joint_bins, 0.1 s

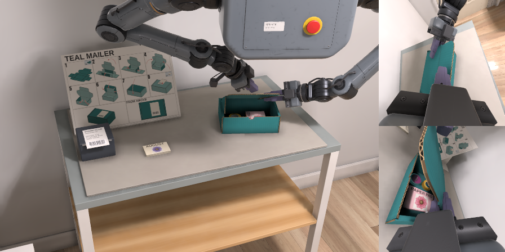R joints 46 46 -121 96 32 10 -14, 362 -69 130, 40 85 -33, 55 6 83, 9. L joints 50 46 -111 130 4 -46 12, 284 5 212, 37 -58 -72, -88 2 -47, 0. Torso joints 687. Base. Camera -1185 290 1016, 84 -3 -55, -4 -100 0

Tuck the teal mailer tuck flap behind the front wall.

128 128 128 128 128 128 128 0 123 126 126 123 135 131 121 1 128 128 128 128
